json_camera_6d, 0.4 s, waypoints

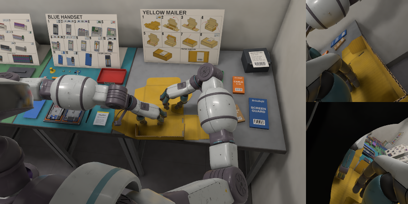R 93 20 1161, -13 59 80, -99 -12 -8, 23, tips 21 37 153, 30 80 155, 6 80 155. L -5 93 1141, 12 45 89, -99 6 10, 46, tips 21 -25 154, 30 -92 155, 5 -91 154. Base. Camera 986, -10 -60 -79
{"right": {"position": [0.093, 0.020, 1.161], "rotation": [-0.054, 0.801, -0.596, -0.990, -0.123, -0.075], "gripper": 0.023, "thumb": [0.021, 0.037, 0.153], "index": [0.030, 0.080, 0.155], "middle": [0.006, 0.080, 0.155]}, "left": {"position": [-0.005, 0.093, 1.141], "rotation": [0.004, 0.891, -0.454, -0.993, 0.057, 0.102], "gripper": 0.046, "thumb": [0.021, -0.025, 0.154], "index": [0.030, -0.092, 0.155], "middle": [0.005, -0.091, 0.154]}, "base": [0.000, 0.000, 0.000]}

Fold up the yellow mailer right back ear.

{"right": {"position": [0.141, 0.015, 1.149], "rotation": [-0.055, 0.799, -0.599, -0.997, -0.009, 0.080], "gripper": 0.024, "thumb": [0.022, 0.037, 0.153], "index": [0.030, 0.080, 0.154], "middle": [0.006, 0.080, 0.155]}, "left": {"position": [-0.005, 0.099, 1.151], "rotation": [-0.001, 0.889, -0.458, -0.995, 0.047, 0.093], "gripper": 0.052, "thumb": [0.021, -0.024, 0.154], "index": [0.031, -0.101, 0.156], "middle": [0.005, -0.091, 0.154]}, "base": [0.000, 0.000, 0.000]}
